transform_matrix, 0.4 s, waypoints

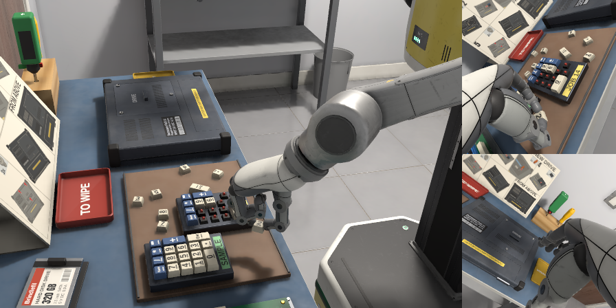R 562 -178 257, 0 0 -100, 100 0 0, 104, tips 9 -10 133, 25 112 135, 7 113 135, -11 113 131. L 634 380 54, -2 0 -100, -85 53 2, 3, tips 17 -37 122, 19 -64 124, 7 -49 68, -11 -46 60. Camera 827 956 569, -21 -82 -54, -97 23 2
right matrix: 0.000 1.000 -0.002 0.562 1.000 0.000 -0.002 -0.178 -0.002 -0.002 -1.000 0.257; gripper: 0.104; thumb: 0.009 -0.010 0.133; index: 0.025 0.112 0.135; middle: 0.007 0.113 0.135; ring: -0.011 0.113 0.131
left matrix: -0.530 -0.848 -0.017 0.634 -0.848 0.530 0.004 0.380 0.006 0.016 -1.000 0.054; gripper: 0.003; thumb: 0.017 -0.037 0.122; index: 0.019 -0.064 0.124; middle: 0.007 -0.049 0.068; ring: -0.011 -0.046 0.060

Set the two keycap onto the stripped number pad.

right matrix: 0.000 1.000 -0.003 0.562 1.000 0.000 -0.001 -0.178 -0.001 -0.003 -1.000 0.257
left matrix: -0.100 -0.995 -0.001 0.642 -0.995 0.100 0.001 0.361 -0.001 0.001 -1.000 0.053; gripper: 0.000; thumb: 0.017 -0.043 0.120; index: 0.020 -0.058 0.121; middle: 0.007 -0.048 0.068; ring: -0.011 -0.046 0.061
